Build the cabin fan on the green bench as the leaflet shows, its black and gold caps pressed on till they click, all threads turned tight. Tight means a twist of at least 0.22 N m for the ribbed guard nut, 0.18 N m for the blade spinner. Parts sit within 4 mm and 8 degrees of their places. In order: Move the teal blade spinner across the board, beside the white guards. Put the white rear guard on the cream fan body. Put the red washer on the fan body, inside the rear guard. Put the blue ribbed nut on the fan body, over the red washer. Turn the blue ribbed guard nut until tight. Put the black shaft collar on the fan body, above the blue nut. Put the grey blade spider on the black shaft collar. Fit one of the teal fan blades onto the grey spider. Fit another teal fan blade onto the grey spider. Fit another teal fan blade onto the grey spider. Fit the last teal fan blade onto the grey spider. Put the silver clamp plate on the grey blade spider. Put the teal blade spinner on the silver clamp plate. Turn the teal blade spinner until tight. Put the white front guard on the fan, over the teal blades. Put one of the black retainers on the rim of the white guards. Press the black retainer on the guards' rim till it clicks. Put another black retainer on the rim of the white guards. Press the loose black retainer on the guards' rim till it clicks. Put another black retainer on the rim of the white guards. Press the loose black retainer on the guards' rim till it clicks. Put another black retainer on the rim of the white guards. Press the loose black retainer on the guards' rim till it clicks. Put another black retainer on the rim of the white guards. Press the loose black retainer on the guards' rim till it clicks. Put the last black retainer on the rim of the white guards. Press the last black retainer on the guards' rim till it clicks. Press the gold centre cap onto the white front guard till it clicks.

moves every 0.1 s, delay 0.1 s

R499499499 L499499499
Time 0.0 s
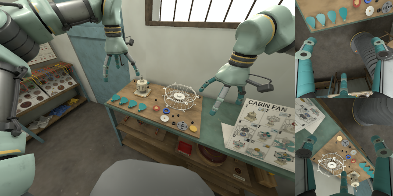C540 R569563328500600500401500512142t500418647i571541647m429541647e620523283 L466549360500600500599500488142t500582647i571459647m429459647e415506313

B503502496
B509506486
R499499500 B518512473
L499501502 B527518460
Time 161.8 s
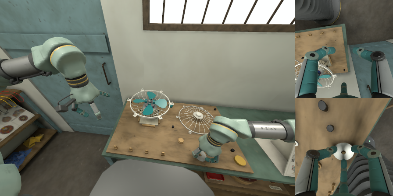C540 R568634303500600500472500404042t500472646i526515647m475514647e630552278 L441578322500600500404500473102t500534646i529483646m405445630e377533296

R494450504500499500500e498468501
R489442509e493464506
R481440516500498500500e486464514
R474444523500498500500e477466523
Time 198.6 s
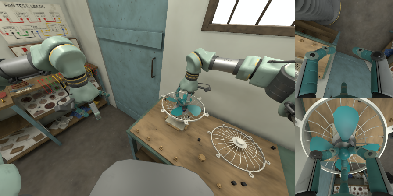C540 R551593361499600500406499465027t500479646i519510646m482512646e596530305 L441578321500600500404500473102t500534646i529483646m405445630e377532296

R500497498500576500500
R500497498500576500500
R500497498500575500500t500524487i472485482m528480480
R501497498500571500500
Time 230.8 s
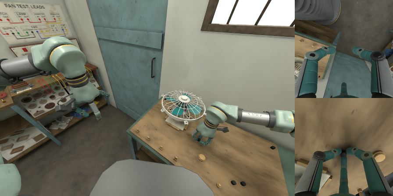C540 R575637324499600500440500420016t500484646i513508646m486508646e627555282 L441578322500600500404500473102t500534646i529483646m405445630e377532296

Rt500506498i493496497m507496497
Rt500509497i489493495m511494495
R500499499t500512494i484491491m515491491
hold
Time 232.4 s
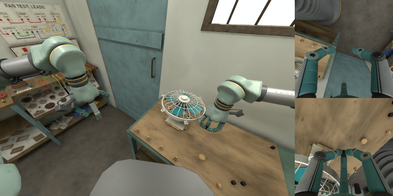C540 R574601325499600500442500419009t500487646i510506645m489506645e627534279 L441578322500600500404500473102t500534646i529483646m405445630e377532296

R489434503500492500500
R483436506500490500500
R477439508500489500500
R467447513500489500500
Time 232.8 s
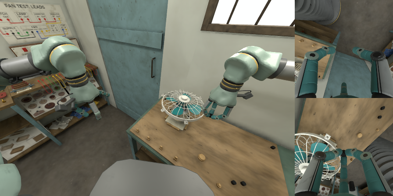C540 R569579327499600500451500413009t500487646i510506645m489506645e622522280 L441578322500600500404500473102t500534646i529483646m405445630e377532296

R458456517500488500500
R449473520500488500500
R444488522500488500500
R442504523500488500500
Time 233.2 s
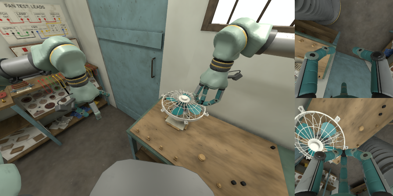C540 R553568333500600500464499407009t500487646i510506645m489506645e609514290 L441578322500600500404500473102t500534646i529483646m405445630e377532296

R443515523500488500500
R445524522500488500500
R448531521501489500500
R451537519501490501500
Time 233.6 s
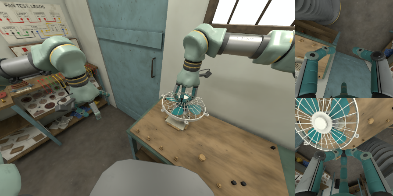C540 R536573340500600499476499403009t500487646i510506645m489506645e596515299 L441578322500600500404500473102t500534646i529483646m405445630e377532296

R456540518501491501500
R465540513501492501500
R476537509501494500500
R488525504501496500500
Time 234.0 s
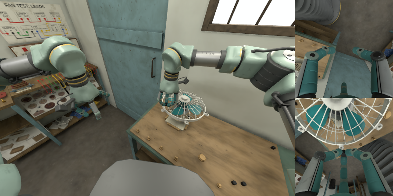C540 R521589346500600499487499401009t500487646i510506645m489506645e581525310 L441578321500600500404500473102t500534646i529483646m405445630e377532296

hold
Rt500511494i488491492
hold
hold
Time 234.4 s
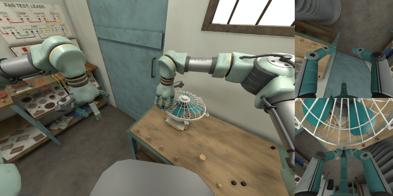C540 R519592347500600500489500401009t500487645i510506645m489506645e580527311 L441578321500600500404500473102t500534646i529483646m405445630e377532296

R500499499
R501499499500500504500
R503499498502500510500
R504500498502500513500
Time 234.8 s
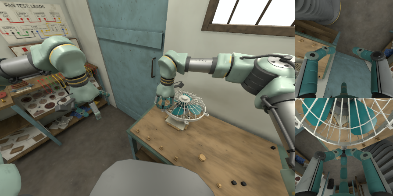C540 R519592347496600500489500401009t500487645i510506645m489506645e583529311 L441578321500600500404500473102t500534646i529483646m405445630e377532296

R504502498
R502504498
R501505498
R500505499
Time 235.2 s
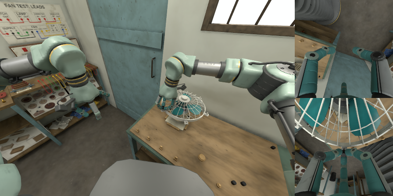C540 R520594347488599501489500401009t500487645i510506645m489506645e587532310 L441578321500600500404500473102t500534646i529483646m405445630e377532296

R500505499
R501505499
hold
hold
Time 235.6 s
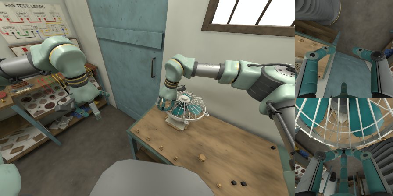C540 R520595347488599501489500401009t500487645i510506645m489506645e587533310 L441578321500600500404500473102t500534646i529483646m405445630e377532296

hold
hold
Rt500509496i490494495m511494494
Rt500503498i497498498m504498498
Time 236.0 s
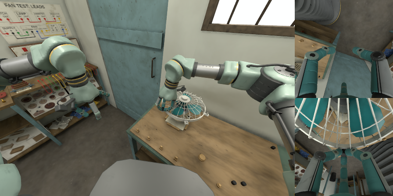C540 R520596347488599501489500401009t500487645i510506645m489507645e587533310 L441578321500600500404500473102t500534646i529483646m405445630e377532296

Rt500499500i501500500m499500500
Rt500498500i502501500m498501500
R501496499t500497500i502501500m497501500
R500492499500500499500t500497500i502501500m497502500
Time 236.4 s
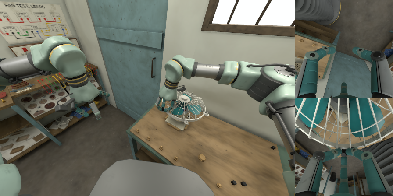C540 R520595347488599501489500401014t500484646i512507646m487508646e587533310 L441578321500600500404500473102t500534646i529483646m405445630e377532296

R500487499500500494500m498501500
R499485499499500488500t500498500i503502500m498501500
R500488499499500489500t500498501i503502501m498501501
R499493498499500493500t500498501i503502501m498501501
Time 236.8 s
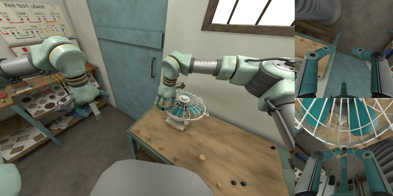C540 R520592347498600501489500401020t500482646i515509646m484509646e581528311 L441578321500600500404500473102t500534646i529483646m405445630e377532296

Rm498501501
Rt500499500i502501500
hold
hold
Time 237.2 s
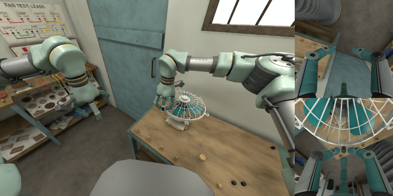C540 R520591347500600500489500401024t500480646i517510646m483510646e580527311 L441578321500600500404500473102t500534646i529483646m405445630e377532296

hold
Rt500504500i497498500m503498500
Rt500505500i496498500m504498500
Ri496498500m504498500
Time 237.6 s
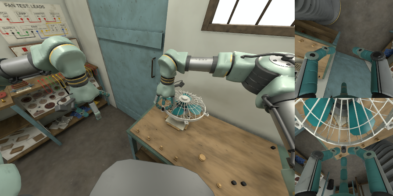C540 R520591347500600500489500401022t500482646i517510646m484509647e580527311 L441578321500600500404500473102t500534646i529483646m405445630e377532296

Rt500505500i496498500m504498500
Rt500505500i496498500m504497500
Rt500505500i496497500m504497500
Rt500505500i496497500m505497500
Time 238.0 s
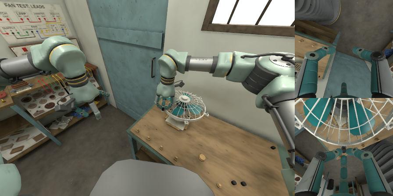C540 R520591347500600500489500401009t500489647i511507647m489506647e580527311 L441578321500600500404500473102t500534646i529483646m405445630e377532296

R501499499t500505500i496497500m505498500
R501502499t500505500i496498500m505498500
R501506499t500504500i495498500m505497500
R501510499i495497500
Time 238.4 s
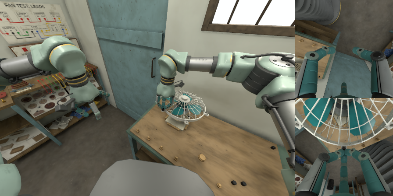C540 R520592347500600500489500401000t500493647i508505647m493505648e580527311 L441578321500600500404500473102t500534646i529483646m405445630e377532296

R501512498t500504498i495497497m506496497
R502512498t500506497i494496496m507496496
hold
Rt500513493i484492490m515491491
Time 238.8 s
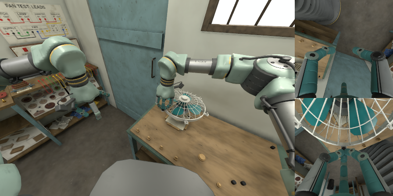C540 R519593348499600501489501401000t500493647i508504647m494504647e581528312 L441578322500600500404500473102t500534646i529483646m405445630e377532297

Rt500520488i475487482m523486483
R503503499t500524485i472484478m527484478
R502497499t500523485
R502496499
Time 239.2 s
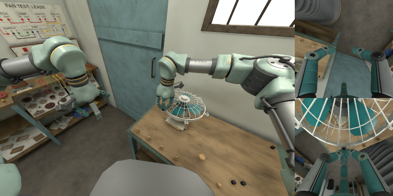C540 R520593348500600500489500401000t500494647i507504647m496503646e581528311 L441578322500600500404500473102t500534646i529483646m405445630e377532297

hold
Rt500521487i475485480m523485481
Rt500522486i473484478m525484479
hold
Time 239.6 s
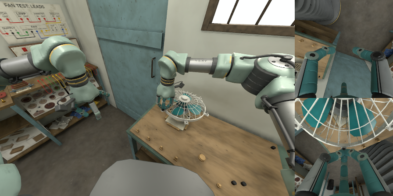C540 R520592347500600500489500401000t500494647i506504647m496504646e580527311 L441578321500600500404500473102t500534646i529483646m405445630e377532296

Ri475485479
Ri474485479
hold
R502499499
